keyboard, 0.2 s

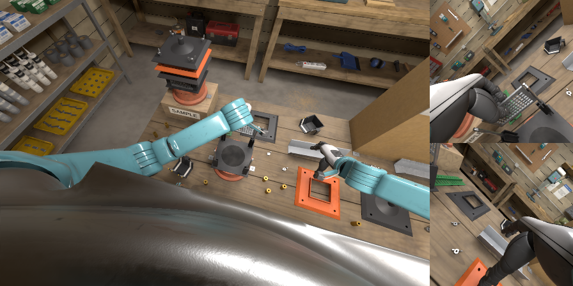R 396 605 239, 1 100 7, 18 -7 98, 96, tips 15 -12 123, 21 106 124, 4 106 125. L 103 529 364, 2 100 3, -28 4 -96, 0, tips 15 -38 124, 24 -52 125, 6 -54 125. Base. Camera 758, 0 88 47, 100 0 0

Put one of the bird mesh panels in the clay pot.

L> a2 f1 s3 i1 q2
